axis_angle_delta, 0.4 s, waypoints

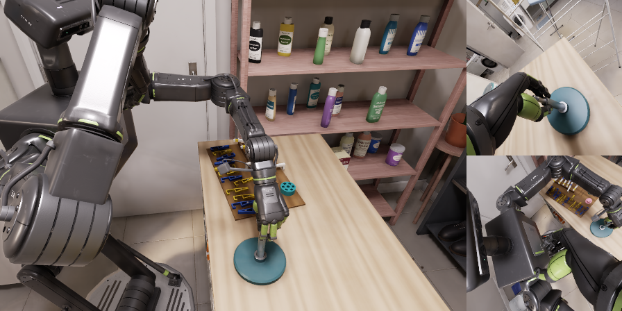R 171 -92 528, -82 1 -57, 42 68 -60, 49, tips 15 15 124, 21 79 125, 4 79 125, -12 80 122, -27 82 110. L 511 -71 131, 1 1 -100, -38 92 1, 12, tips 17 -31 124, 24 -59 125, 6 -58 125, -10 -43 56, -22 -42 51. Base. Camera 488 -596 759, -9 80 -59, 99 13 2

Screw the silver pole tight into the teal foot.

right position: 0.1 0.0 0.0; gripper: 5.0; thumb: 0.0 0.0 0.0; index: 0.0 0.0 0.0; middle: 0.0 0.0 0.0; ring: 0.0 0.0 0.0; little: 0.0 0.0 0.0
left position: 0.0 0.0 0.1; rotation: 0.00 0.02 -1.00 25.3; gripper: 0.0; thumb: 0.0 -1.5 -0.5; index: -0.2 0.8 -0.3; middle: 0.0 0.6 -0.2; ring: 0.0 0.0 0.0; little: 0.0 0.0 0.0
base: 0.0 0.0 0.0
